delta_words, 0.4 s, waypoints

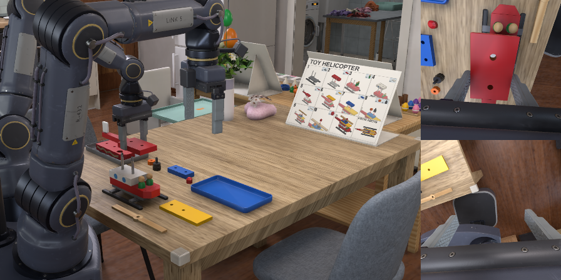R -17 336 1124, 0 100 0, 50 0 -87, 110. L -228 535 1556, 0 100 0, -70 0 -72, 64. Base. Camera 693, 0 32 95, 100 0 0

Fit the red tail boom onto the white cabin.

R right 0 tipaway 0 L left 28 down 11 near 5 tipaway 0 close 10 B500500500
